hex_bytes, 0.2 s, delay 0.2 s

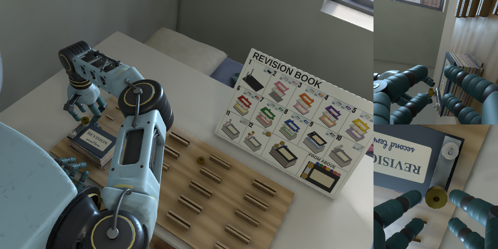R -223 807 687, 0 100 0, -96 0 27, 29, tips 18 -23 131, 19 22 131, -19 22 131, -19 -22 131. L -211 792 491, 53 10 85, 10 98 -18, 17, tips 19 17 131, 19 -16 131, -19 -16 131, -19 16 131. Base. Camera 897, 7 77 64, 100 -9 0

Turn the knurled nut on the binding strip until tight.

80F8588077FD7EC2F7BCB800800800800800800800800800800800800800800800800800800D93800800800800800800800800800800800800800800800
